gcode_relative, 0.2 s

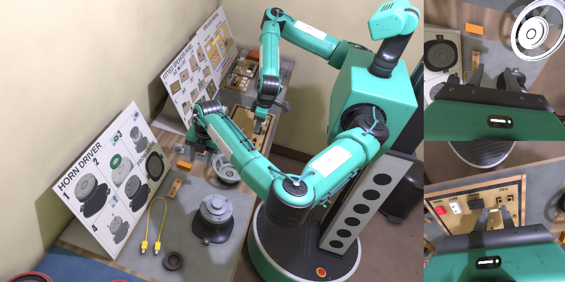R 397 21 88, -1 -1 -100, 2 100 -1, 31. L 546 353 140, 1 0 -100, -100 1 -1, 48. Base. Camera 371 1124 950, 14 -73 -67, -95 -29 12

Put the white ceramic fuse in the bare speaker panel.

T1 G91 G1 X-2.7 Y22.5 Z-18.8 A0.0 B0.0 C0.0 S21.1
